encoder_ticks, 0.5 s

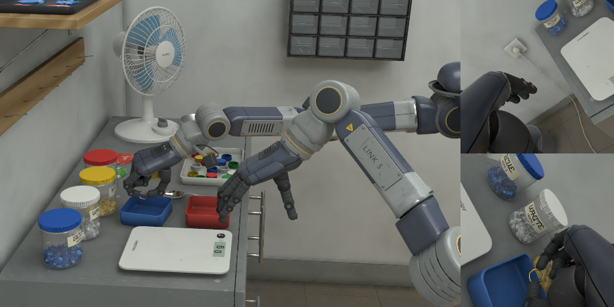R joints -1 84 -63 26 50 -45 -3, 801 -44 861, 31 -13 -94, 86 46 22, 8, tips 18 30 107, 18 62 108, 6 44 67, -10 42 60, -21 40 54. L joints 50 88 -53 93 66 -98 34, 539 255 989, 0 0 -100, -100 0 0, 96, tips 15 12 123, 21 -106 124, 4 -106 125, -13 -107 122, -28 -104 102. Torso joints 417. Camera 553 1213 1481, 4 -93 -37, -100 -5 2
2034,3004,1329,2342,2621,1534,2018,8,18,30,107,18,62,108,6,44,67,-10,42,60,-21,40,54,2612,3053,1447,3111,2796,937,2429,96,15,12,123,21,-106,124,4,-106,125,-13,-107,122,-28,-104,102,417

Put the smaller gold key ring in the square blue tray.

2056,2980,1323,2358,2625,1570,1914,5,17,31,106,18,59,107,6,44,68,-10,42,60,-21,40,54,2612,3053,1447,3111,2796,937,2429,96,15,12,123,21,-106,124,4,-106,125,-13,-107,122,-28,-104,102,417
